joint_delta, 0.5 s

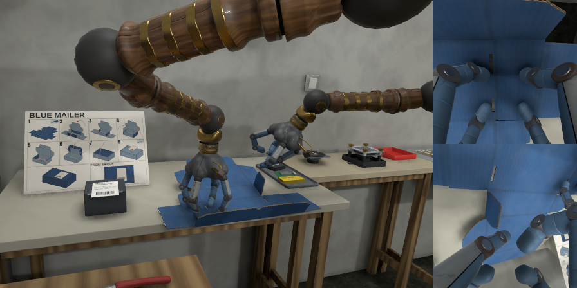R joints 52 67 -106 118 46 -58 25, 657 -61 121, 40 38 -84, 54 64 55, 15, tips 0 0 179, 34 0 132, 0 34 132, -34 0 133. L joints 45 77 -114 104 69 -72 11, 615 200 22, 1 4 -100, -59 81 3, 71, tips 0 45 179, 45 0 179, 0 -46 179, -44 0 179. Torso joints 452. Base. Camera -192 643 457, 84 -49 -24, -50 -87 5

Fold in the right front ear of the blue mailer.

R569481446632478404606501t500500500i500500500m500500500r500500500 L494498496494497497505505t500500500i505500502m497495502r500500500 B500500500
